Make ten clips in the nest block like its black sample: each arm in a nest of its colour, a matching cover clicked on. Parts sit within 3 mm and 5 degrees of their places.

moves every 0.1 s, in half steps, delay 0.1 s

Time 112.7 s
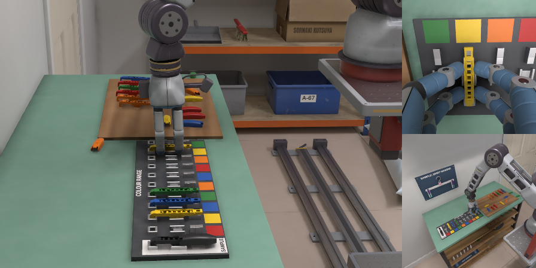C522 R488618530505600500510500400010t518487647i518513646m482513647r482487647e532478555

Ri500501500m500501500r500499500
Rt500497500i500503500m500503500r500497500
Rm500504500r500496500
hold
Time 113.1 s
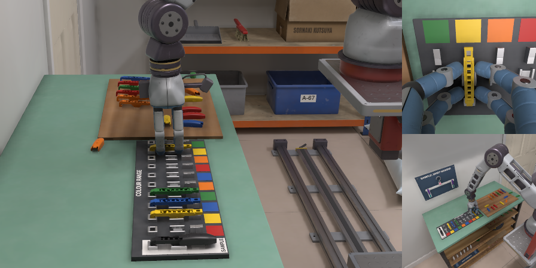C522 R488618530505600500510500400014t518485647i518515646m482515647r482485647e532478555

Rt500499500
Rt500499500
Rm500500499r500500499
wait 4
R500496500
R500486500
R499472503
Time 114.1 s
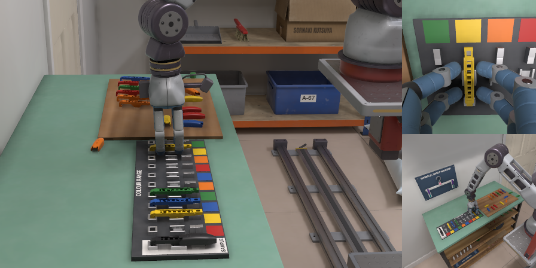C522 R488618530505600500510500400017t518483647i518517646m482517646r482483646e532477555

R495462516
R488456533
R477466561501502502500
R469478585499504503500
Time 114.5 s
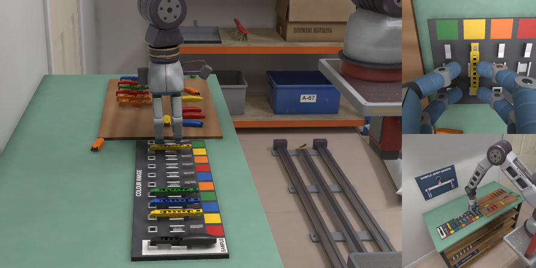C522 R486611533505600500510500400017t518483647i518517646m482517646r482483646e535473559

R465492600
R463496601501504502500
R462500602501504502500
R462500602501504502500
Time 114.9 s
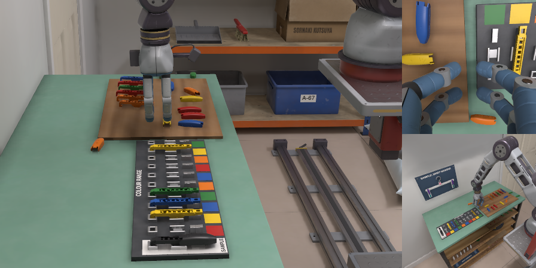C522 R480608551503600500507499400017t518483647i518517646m482517646r482483646e532471570

R462500602501504502500
R463500601
R463502604501502502500
R463506601501504502500
